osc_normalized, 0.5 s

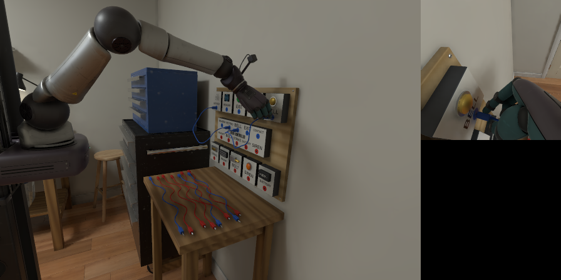R 740 -202 377, 69 17 -70, -1 -97 -24, 0, tips 4 39 122, 21 56 127, 6 44 66, -10 42 59, -22 40 54. Base. Camera 200 -785 456, 46 86 -23, 89 -46 4

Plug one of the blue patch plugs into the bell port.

[-0.076, -0.020, -0.024, 0.000, -0.002, 0.003, 0.73, 0.008, -0.124, 0.027, -0.029, 0.164, 0.028, 0.000, -0.001, 0.037, 0.001, -0.005, 0.030, 0.002, -0.011, 0.022, 0.004, 0.001, 0.003]
